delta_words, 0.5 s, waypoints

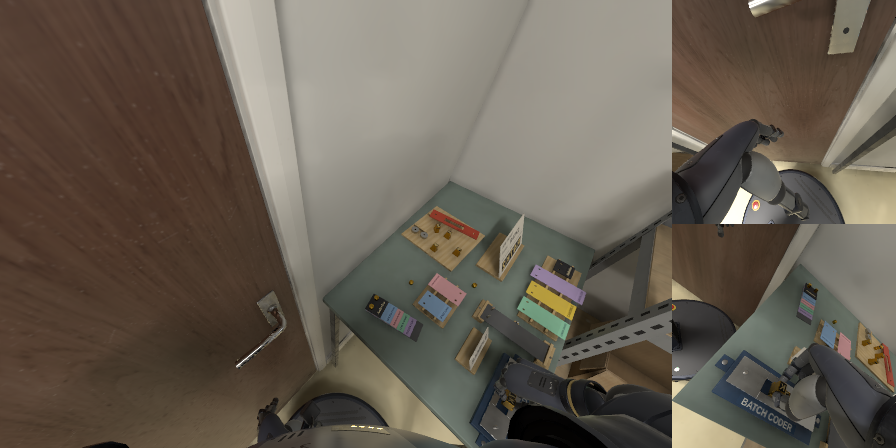R 379 638 53, 15 98 -14, -69 20 70, 4, tips 15 33 124, 16 58 124, 7 45 62, -10 43 55, -22 42 51. L -95 700 31, 29 91 31, 93 -18 -33, 96, tips 15 12 123, 21 -106 124, 4 -106 125, -13 -107 122, -28 -104 102. Base. Camera 695, 0 75 66, 100 0 0

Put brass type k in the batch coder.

R right 3 down 7 away 2 tipaway 1 cw 1 tipleft 1 close 4t502517494i503484494m500500500r500500500l500500500 L right 0 B500500500
